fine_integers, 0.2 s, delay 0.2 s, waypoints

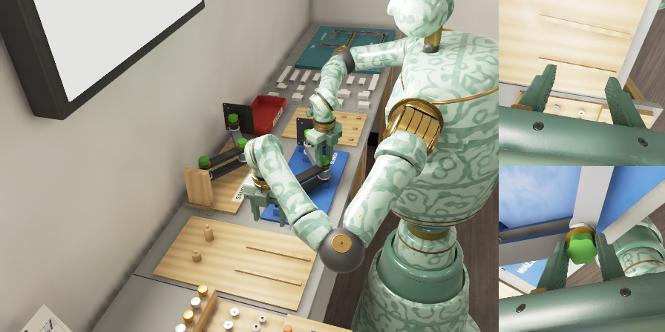R 339 -5 106, 0 0 -100, -47 -88 0, 33. L 370 367 168, 0 -1 -100, -100 -3 0, 60. Base. Camera -27 1202 1018, 38 -71 -59, -91 -41 -8
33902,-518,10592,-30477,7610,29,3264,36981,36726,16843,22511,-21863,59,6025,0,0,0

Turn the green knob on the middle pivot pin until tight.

33886,-515,10615,-24063,20194,53,126,37014,36750,16845,22451,-21959,8,6025,8,0,0
